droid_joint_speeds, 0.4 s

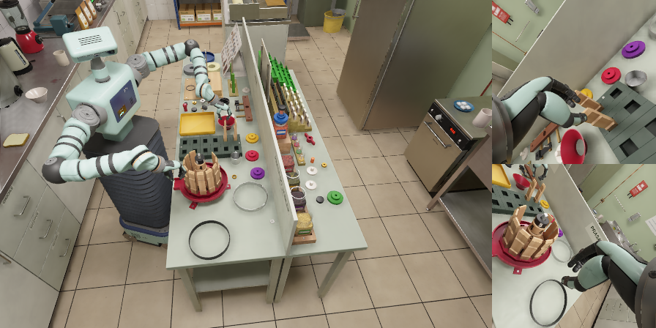R joints 61 88 -48 98 130 -71 -3, 490 -339 343, 1 0 -100, 71 71 1, 19, tips 12 24 104, 17 55 105, 3 55 105. L joints 86 65 -94 113 73 -81 122, 510 229 209, 0 0 -100, -95 -33 0, 22, tips 12 -22 105, 18 -57 105, 4 -56 105. Torso joints 323. Base. Camera 937 -976 1221, -16 65 -74, 97 24 0

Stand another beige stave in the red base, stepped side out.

[0.00, 0.00, 0.00, 0.00, 0.00, 0.00, 0.01, 0.77, 0.000, 0.000, 0.000, 0.000, 0.000, 0.000, 0.000, 0.000, 0.000, -0.05, 0.01, 0.01, -0.03, -0.02, 0.02, 0.01, 0.73, 0.000, 0.000, 0.000, 0.000, 0.000, 0.000, 0.000, 0.000, 0.000, -0.001, 0.000, 0.000, 0.000]
